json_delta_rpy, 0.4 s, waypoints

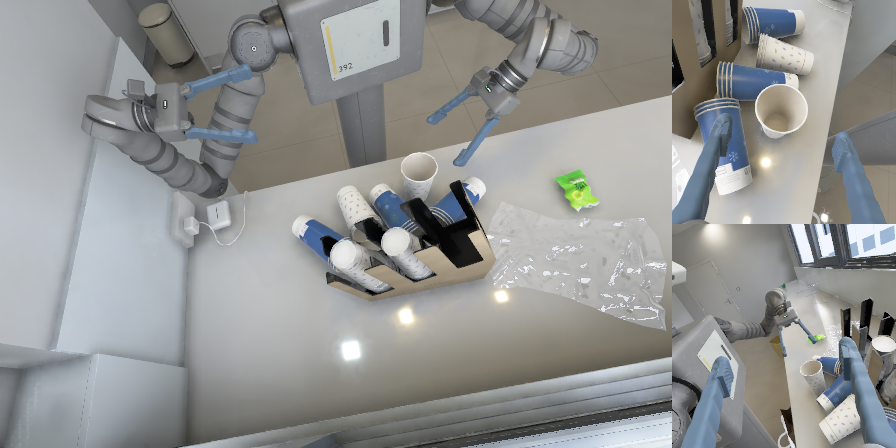R 285 -278 419, 16 98 -12, 96 -18 -21, 124. L 347 110 193, -1 -65 -76, -100 -4 4, 118. Camera 825 -194 866, -47 0 -88, 28 95 -16

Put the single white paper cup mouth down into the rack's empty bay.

{"right": {"position": {"x": -0.1, "y": -0.2, "z": 0.0}, "rotation": {"roll": 0.1, "pitch": 0.0, "yaw": 0.0}}, "left": {"position": {"x": 5.4, "y": -65.9, "z": -91.0}, "rotation": {"roll": 5.2, "pitch": -2.3, "yaw": -1.6}}}
